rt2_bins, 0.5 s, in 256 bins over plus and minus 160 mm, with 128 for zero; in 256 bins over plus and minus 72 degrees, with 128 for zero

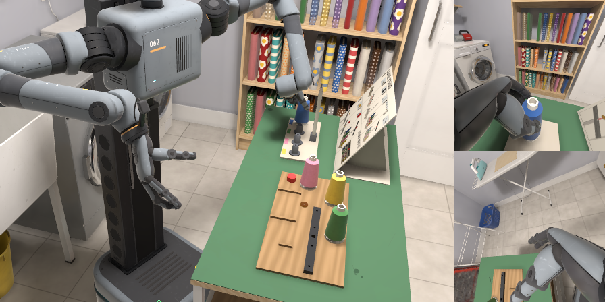R 456 -288 292, 63 63 -45, 26 -72 -64, 96, tips 17 -13 122, 29 106 123, 6 107 125, -18 107 121. L 259 581 102, 33 53 -78, 84 -55 -2, 40, tips 18 -19 123, 26 -76 125, 6 -75 124, -14 -43 57. Base. Camera 1055 -881 916, -53 66 -54, 76 65 4

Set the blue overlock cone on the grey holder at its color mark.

0 128 128 128 128 128 128 0 128 128 128 128 128 128 128 128 128 128 128 128 128 128 129 128 128 128 126 127 146 131 129 117 129 128 118 129 128 128 128 128 128 128
